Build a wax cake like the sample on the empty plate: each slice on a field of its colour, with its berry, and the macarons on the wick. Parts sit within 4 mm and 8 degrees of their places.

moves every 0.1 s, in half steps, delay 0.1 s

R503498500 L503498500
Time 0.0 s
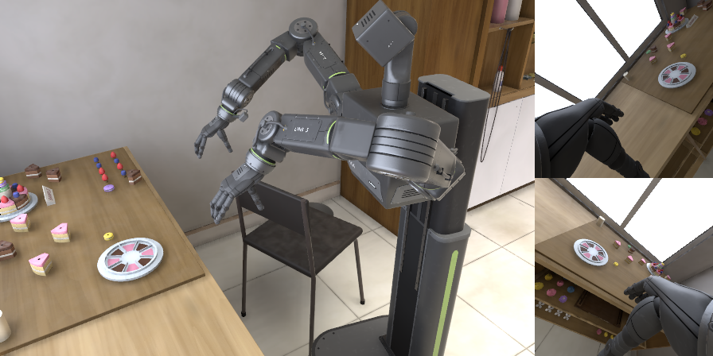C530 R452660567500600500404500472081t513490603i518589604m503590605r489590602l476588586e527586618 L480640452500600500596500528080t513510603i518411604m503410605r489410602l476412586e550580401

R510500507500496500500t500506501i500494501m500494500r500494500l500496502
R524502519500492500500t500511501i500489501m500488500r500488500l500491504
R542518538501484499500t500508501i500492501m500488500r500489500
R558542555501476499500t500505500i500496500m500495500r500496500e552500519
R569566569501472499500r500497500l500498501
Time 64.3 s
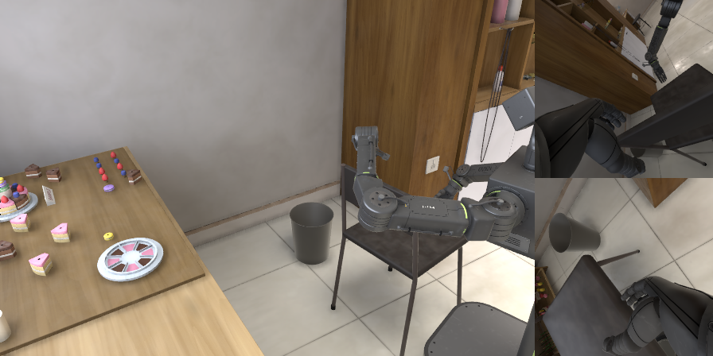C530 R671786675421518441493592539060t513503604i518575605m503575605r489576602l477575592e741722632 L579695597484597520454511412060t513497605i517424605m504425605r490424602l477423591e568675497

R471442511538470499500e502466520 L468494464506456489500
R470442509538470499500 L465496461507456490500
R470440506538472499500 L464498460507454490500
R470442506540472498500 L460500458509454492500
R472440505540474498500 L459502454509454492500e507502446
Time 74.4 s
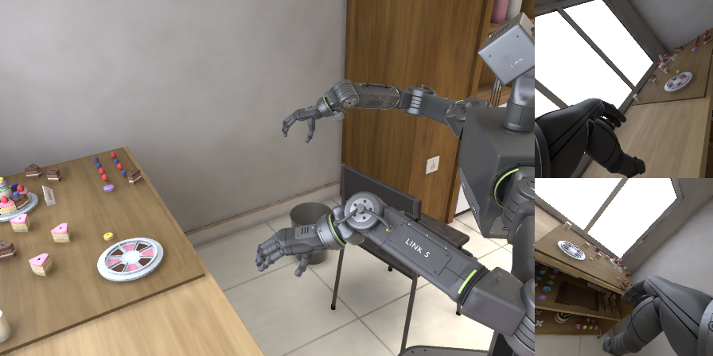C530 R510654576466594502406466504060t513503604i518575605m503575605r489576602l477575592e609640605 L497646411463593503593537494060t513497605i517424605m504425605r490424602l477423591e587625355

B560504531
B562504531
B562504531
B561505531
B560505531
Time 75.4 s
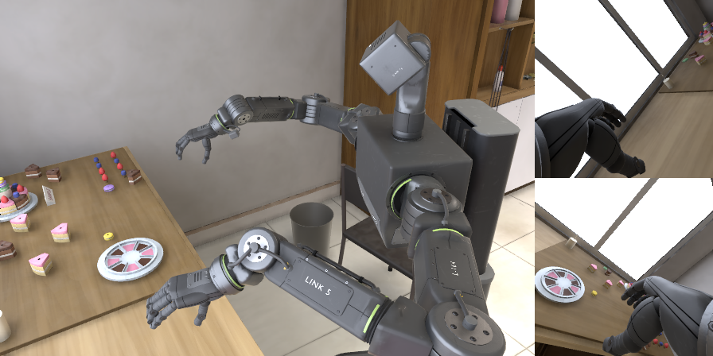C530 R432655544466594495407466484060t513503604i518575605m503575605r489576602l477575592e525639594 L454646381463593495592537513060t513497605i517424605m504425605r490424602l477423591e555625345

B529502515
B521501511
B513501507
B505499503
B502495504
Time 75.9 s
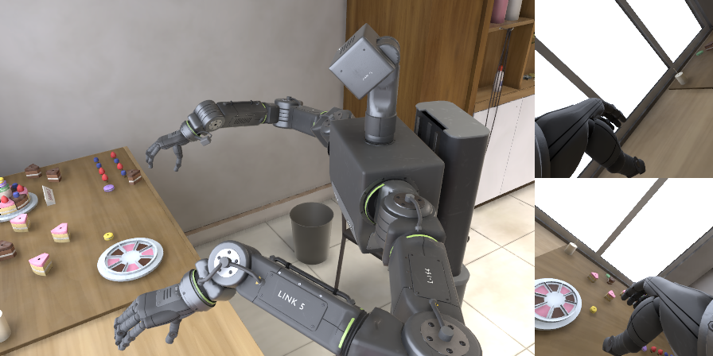C530 R418655536467594493408466480060t513503604i518575605m503575605r489576602l477575592e511639590 L447646373464593493591537517060t513497605i517424605m504425605r490424602l477423591e550625342

B503487510
B506477517
B509467524
B512459530
B514452536
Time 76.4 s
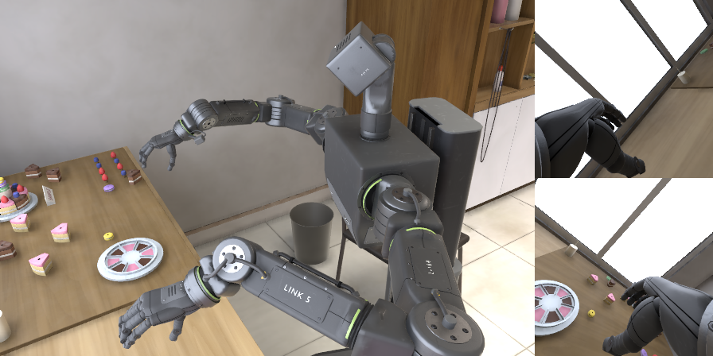C530 R410654537467594491409466475060t513503604i518575605m503575605r489576602l477575592e498640598 L448646376464593491590537522060t513497605i517424605m504425605r490424602l477423591e553625354

B516446541
B517441546
B519437549
B520433551
B521431552
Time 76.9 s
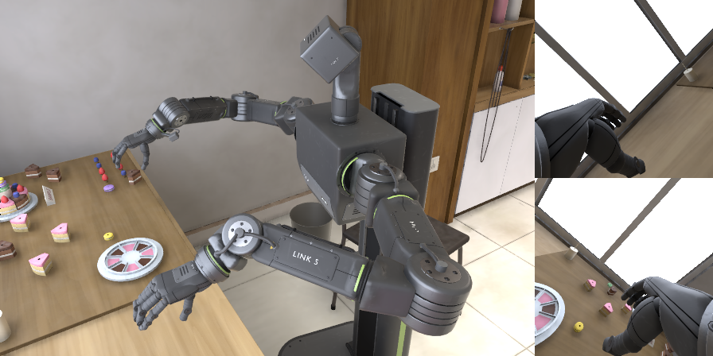C530 R389654539469594486415466461060t513503604i518575605m503575605r489576602l477575592e464640613 L452646386466593486585537536060t513497605i517424605m504425605r490424602l477423591e559625381

B522431553
B522432552
B520433551
B519437548
B518441545
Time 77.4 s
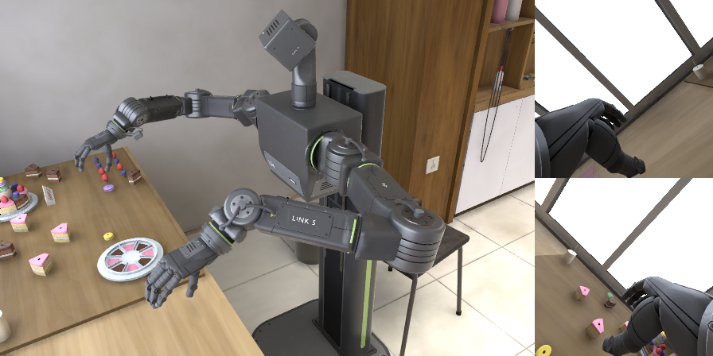C530 R362655537472594480423466445060t513503604i518575605m503575605r489576602l477575592e423640624 L453646399469593479577537551060t513497605i517424605m504425605r490424602l477423591e559625413

B516447541
B513453536
B511461530
B509469523
B506478517
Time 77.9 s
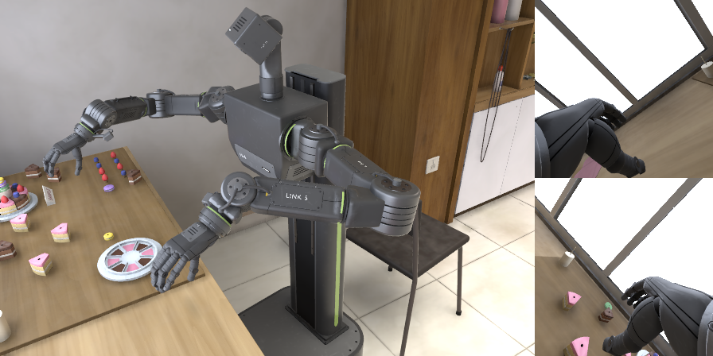C530 R345655533475594477431466436060t513503604i518575605m503575605r489576602l477575592e399639626 L452646407472593476570537561060t513497605i517424605m504425605r490424602l477423591e557625432

B503487510
hold
hold
hold
hold
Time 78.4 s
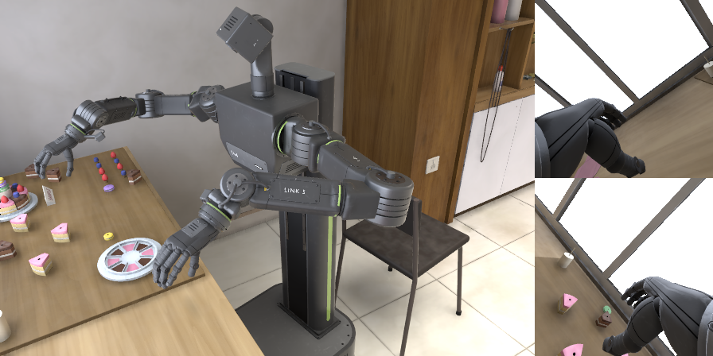C530 R341654531475594476433466434060t513503604i518575605m503575605r489576602l477575592e391639626 L453646409473593475568537563060t513497605i517424605m504425605r490424602l477423591e556625437

hold
hold
hold
hold
hold
Rt500499500i499502500m500498500
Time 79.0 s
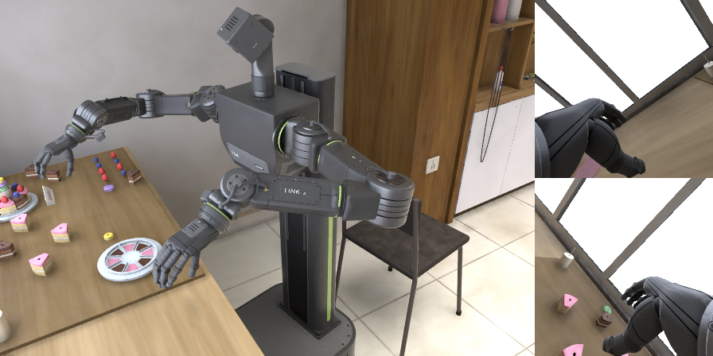C530 R341655531475594476433466434060t513503604i518575605m503575605r489576602l477575592e391639626 L452646409473593475568537563060t513497605i517424605m504425605r490424602l477423591e556625437

Rt500495501i498506500m500486494r500492499l500499500
Rt500491500i496510499m501466478r501472488l502479500
Rt500489499i496511498m502465464r502460468l505460485
Rt500491499m501478469r502468458l505461464
Ri498504499m500493481r501486469l501479461
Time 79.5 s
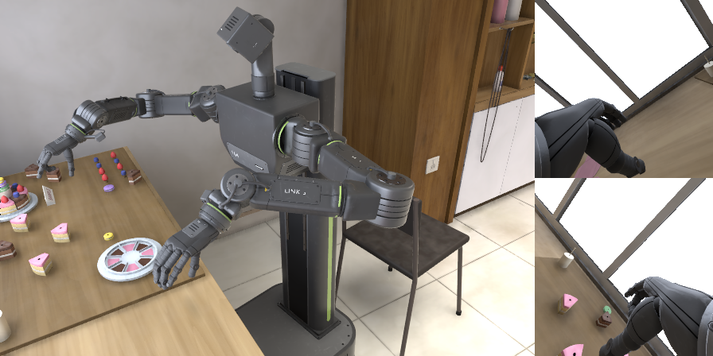C530 R341655531475594476433466434057t513493604i514586604m504540577r490540581l482543586e391639626 L452646409473593475568537563060t513497605i517424605m504425605r490424602l477423591e556625437

Rm501498493l501498473
Rm500499495r500500497l500502492
Rr500500498l500501497
hold
Rr500500498
Rr500500498l501500499
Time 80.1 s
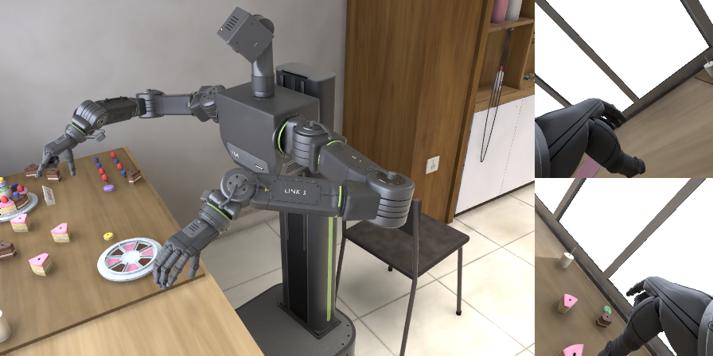C530 R341655531475594476433466434060t513489603i513589604m505536563r491534558l482532551e391639626 L452646409473593475568537563060t513497605i517424605m504425605r490424602l477423591e556625437

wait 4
R511504512501498499500t500508502i500491502r500500499
R525512526504494499500t500510502i500490502
R546524548507488499500t500509501i500491501
R562532568510482499500t500505500i500495500
R572540586514478497500t500503500i500496500
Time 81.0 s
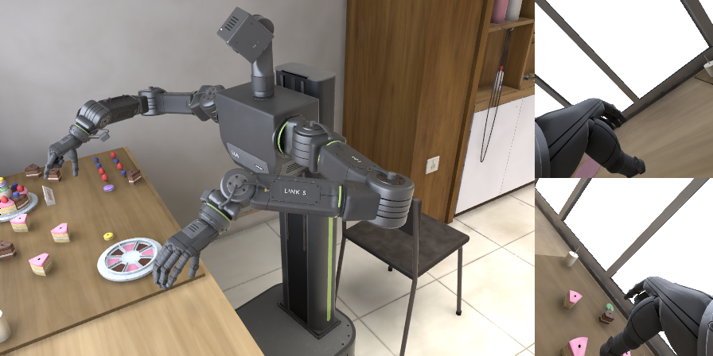C530 R346657536477595478436468430046t513499605i513579605m505536563r491533556l482532550e396635634 L452646409473593475568537563060t513497605i517424605m504425605r490424602l477423591e556625437

R573544596516476496500t500504500i500497500
R569548600516476496500t500505500i500495500m500500499
R561550605516476499500t501520499i501480499m500500498r500501498l500501498
R554550609516476499500t500501500i500499500m500500499r500501500l500501500
R547550613517474498500i500505500e580418537
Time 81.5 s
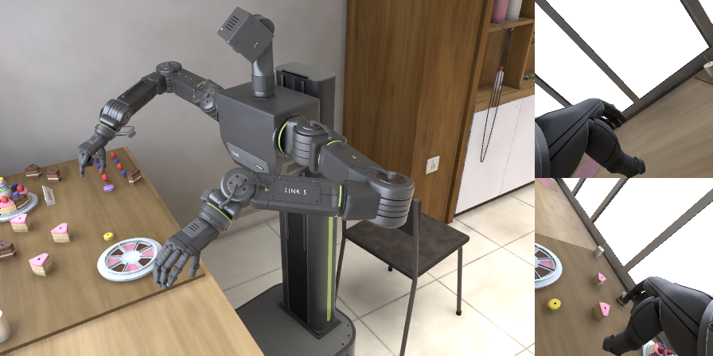C530 R360668557481597485449477417027t513511605i513565605m505536562r491534555l482533549e413615650 L452646409473593475568537563060t513497605i517424605m504425605r490424602l477423591e556625437

R539550615518474499500m500500501r500500501l500500501
R532550617517474500500
R520550619516476502500
R513548621516476502500
R507548620516476502500
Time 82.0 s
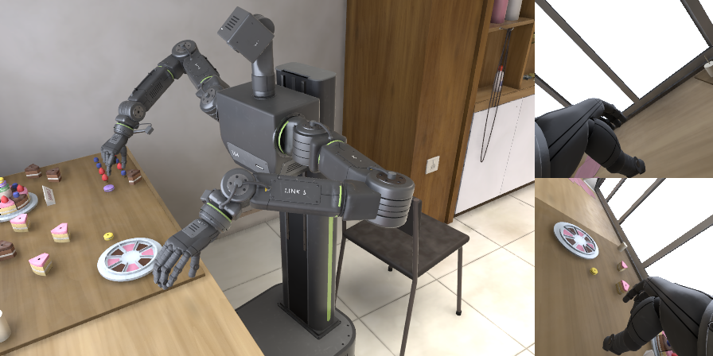C530 R367677579482598493464487408039t513504605i513574606m505536562r491534556l482533550e426606655 L452646409473593475568537563060t513497605i517424605m504425605r490424602l477423591e556625437

R502548620517474503500
R495546616514476503500
R489542607513478505500
R488538589511482503500
R490536568510486502500
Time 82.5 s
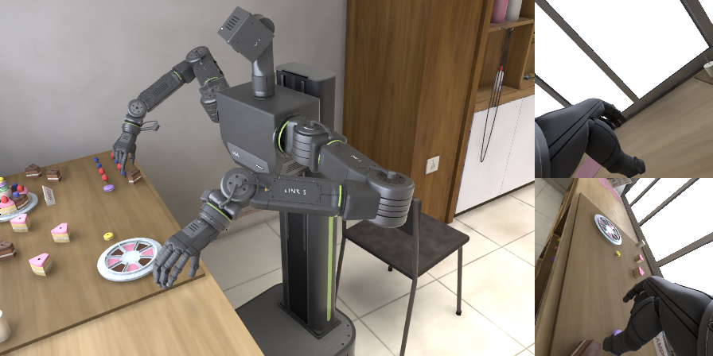C530 R367688606480598500482496402039t513504605i513574606m505536562r491534556l482533550e436616661 L452646409473593475568537563060t513497605i517424605m504425605r490424602l477423591e555625437

R493530542507492502500
R497524523
hold
hold
hold
